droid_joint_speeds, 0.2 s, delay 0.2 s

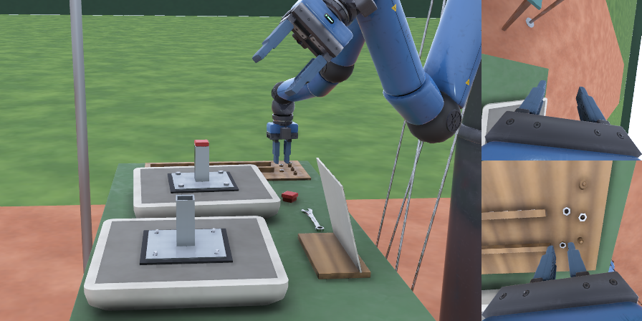R joints 80 24 51 0 -75 -169, 164 -686 50, 0 0 -100, -100 3 0, 26. L joints 20 15 133 0 -98 -113, 552 387 475, 72 26 -64, 69 -17 71, 60. Torso joints 845. Base. Camera 872 1318 587, -26 -93 -25, -96 27 1

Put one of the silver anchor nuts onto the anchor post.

[0.01, 0.06, -0.24, 0.00, 0.18, -0.01, 0.76, 0.00, 0.00, 0.00, 0.00, 0.00, 0.00, 0.36, 0.000, 0.000, 0.000, 0.00]
